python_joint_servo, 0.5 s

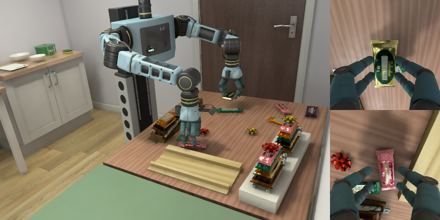R joints 90 35 -106 57 -81 77 -98, 599 -291 36, -1 0 -100, 49 -87 0, 48, tips 18 -32 131, 19 32 131, -19 32 131, -19 -32 131. L joints 71 23 -72 84 -109 98 64, 516 84 66, 1 1 -100, 99 13 1, 40, tips 19 27 131, 19 -29 131, -19 -29 131, -19 28 131. Torso joints 643. Base. Camera 1193 -928 544, -69 60 -41, 68 72 -8
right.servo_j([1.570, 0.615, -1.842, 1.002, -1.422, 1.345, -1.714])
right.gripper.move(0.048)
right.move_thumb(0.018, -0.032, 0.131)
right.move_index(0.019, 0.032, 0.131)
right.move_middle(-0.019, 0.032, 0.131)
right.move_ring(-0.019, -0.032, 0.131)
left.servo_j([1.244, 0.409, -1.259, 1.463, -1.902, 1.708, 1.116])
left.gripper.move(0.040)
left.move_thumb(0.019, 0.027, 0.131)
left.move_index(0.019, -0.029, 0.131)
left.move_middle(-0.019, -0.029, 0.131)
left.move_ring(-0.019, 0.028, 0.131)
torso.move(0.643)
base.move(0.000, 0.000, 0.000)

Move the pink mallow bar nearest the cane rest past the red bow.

right.servo_j([1.567, 0.620, -1.842, 1.008, -1.425, 1.333, -1.713])
right.move_thumb(0.018, -0.033, 0.131)
left.servo_j([1.289, 0.107, -1.303, 1.495, -1.879, 1.777, 1.540])
left.gripper.move(0.025)
left.move_thumb(0.019, 0.019, 0.129)
left.move_index(0.019, -0.015, 0.128)
left.move_middle(-0.019, -0.015, 0.128)
left.move_ring(-0.019, 0.015, 0.128)
torso.move(0.644)
